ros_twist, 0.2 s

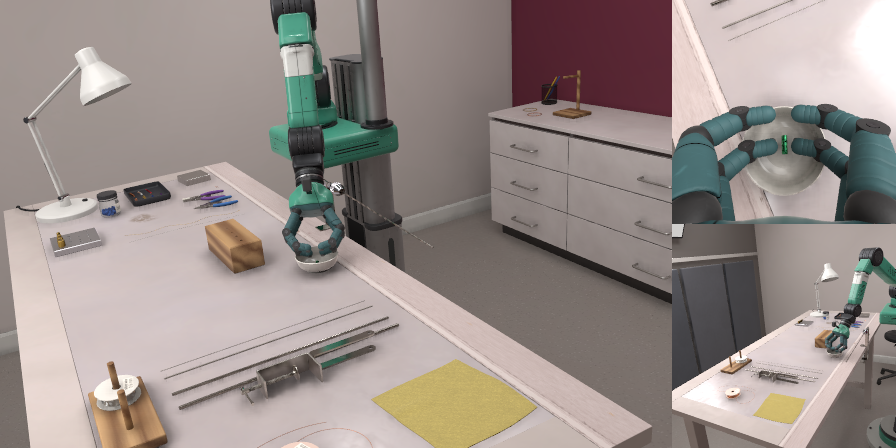R 336 564 39, 28 58 -76, 90 -43 1, 13, tips 18 -15 130, 18 14 131, -18 14 131, -18 -14 131. Camera 811 1710 568, -39 -85 -35, -89 45 -10

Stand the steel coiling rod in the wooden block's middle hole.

twist: {linear: {x: 0.000, y: 0.000, z: 0.110}, angular: {x: 0.00, y: 0.00, z: 0.00}}
gripper: {position: 0.020}
thumb: {thumb_x: 0.000, thumb_y: -0.020, thumb_z: 0.000}
index: {index_x: 0.000, index_y: 0.023, index_z: 0.001}
middle: {middle_x: 0.000, middle_y: 0.021, middle_z: 0.000}
ring: {ring_x: 0.000, ring_y: -0.021, ring_z: 0.000}
